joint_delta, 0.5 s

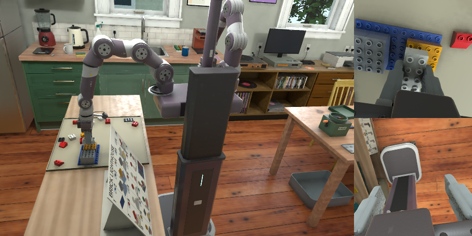R joints -4 -6 23 129 0 34 4, 303 -171 303, 0 0 -100, 0 -100 0, 94. L joints 95 48 23 95 1 13 -11, 27 569 82, 0 1 -100, 100 -10 0, 30. Torso joints 871. Base. Camera -1125 496 866, 82 -28 -50, -28 -96 8

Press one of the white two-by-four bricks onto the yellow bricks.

R499500500500500500501500 L501521502484504493496471 B500500500
